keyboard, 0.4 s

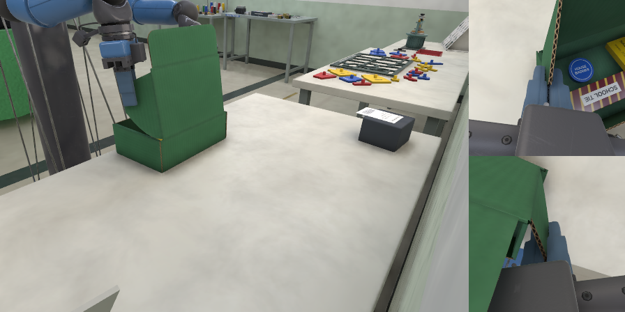R -216 234 692, 11 99 -8, -4 -8 -100, 7. L -61 237 942, 37 66 -65, -90 7 -44, 6. Base. Camera 408, 2 47 88, 100 -4 0

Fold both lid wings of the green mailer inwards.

R> f5 w20 i1 e19 l5 x7 L> a22 f6 s10 k4 q19 l1 x6
